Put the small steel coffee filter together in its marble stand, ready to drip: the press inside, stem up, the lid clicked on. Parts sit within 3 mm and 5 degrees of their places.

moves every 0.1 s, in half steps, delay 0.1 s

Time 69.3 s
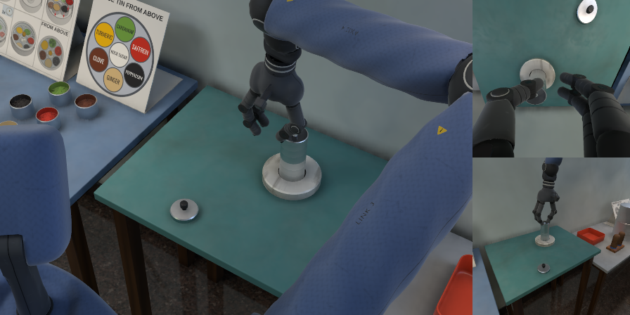C546 R516743506496599510415491552028t500474677i515525679m485524678e579633407

R412538462496500502500m500501500e482514533
R412540462496500502500e482518537
R412542463496498502500e479522541
R415546464496500502500e477526541
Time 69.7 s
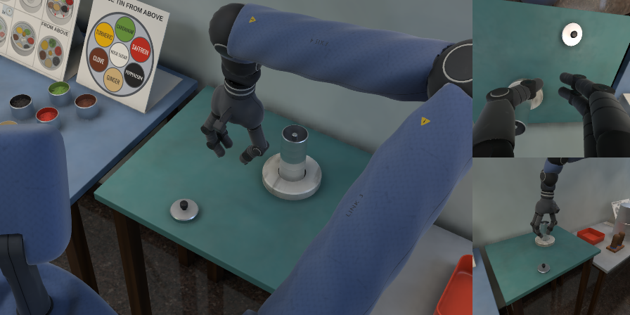C546 R497752499495600508415492552029t500474677i515525678m485525678e575635414

R415548464496500502500e475528545
R418548465496500502500e473528546
R428546467496500502500
R439542473496498502500
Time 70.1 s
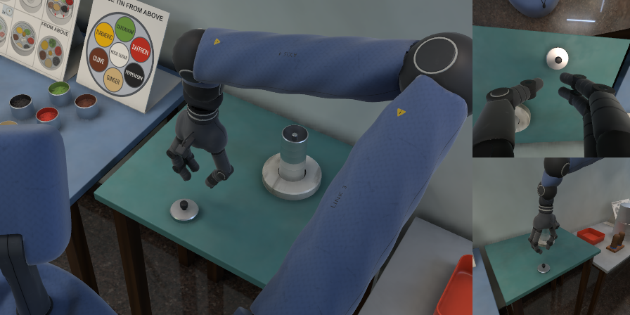C546 R480763491495600505415493552029t500474677i515525678m485525678e568640424

R459536484
R478532490
R491518495
R495506498
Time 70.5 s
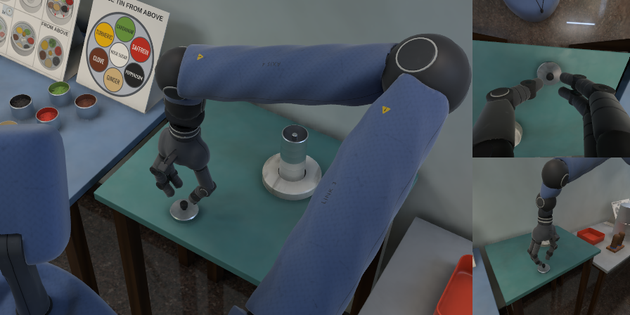C546 R473770488494600504415493552029t500474677i515525678m485525678e564645430

hold
hold
hold
R501512497t500505500i500497500m500496500
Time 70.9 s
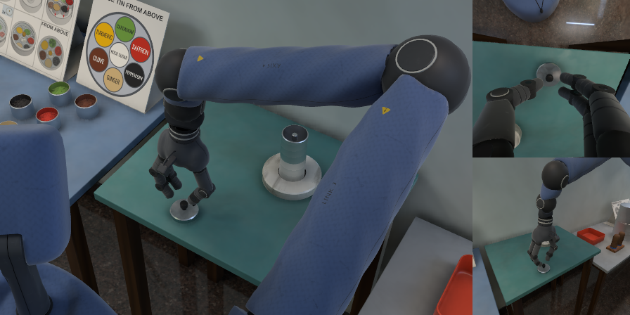C546 R472771488494600504415493552029t500474677i515525678m485525678e565646431

R504524494i500496500m500495500
R502530495t500506500i500496500m500495500e502516508
R499526498t500505500i500496500m500495500
R497518499t500505500i500496500m500495500
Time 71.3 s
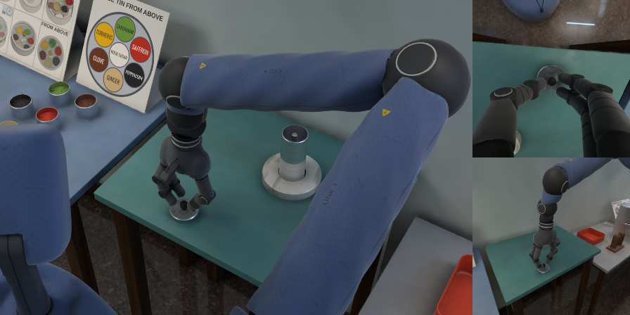C546 R473776487494600504415493552018t500480677i515521678m485520678e565648432

R497508499t500505500i500496500m500495500
R497502499t500505500i500496500m500495500
Rt500505500i500496500m500495500
Rt500503500i500496500m500494500
